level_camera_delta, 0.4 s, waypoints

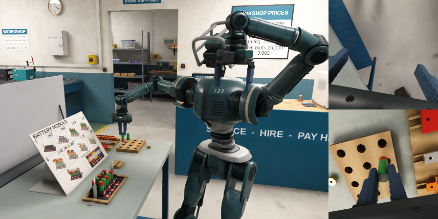R -256 504 1460, 0 100 1, -98 0 22, 17. L 235 116 845, 0 100 0, 68 0 -73, 110. Base. Camera 610, 0 23 97, 100 -1 0

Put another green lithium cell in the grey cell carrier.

R506460357500500500483 L500500500 B500500500
